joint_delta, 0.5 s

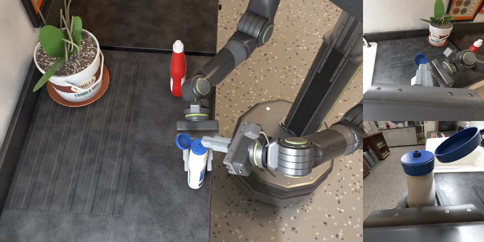R joints 27 -10 69 48 -47 -61, 664 41 117, 59 72 -36, 77 -64 0, 48. L joints 36 6 85 59 -78 131, 647 47 249, 36 -82 -45, -92 -40 0, 0. Torso joints 905. Camera 953 305 1037, -33 -37 -87, -76 65 0

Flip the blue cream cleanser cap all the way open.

R502507529471497550460 L485524526524491508501
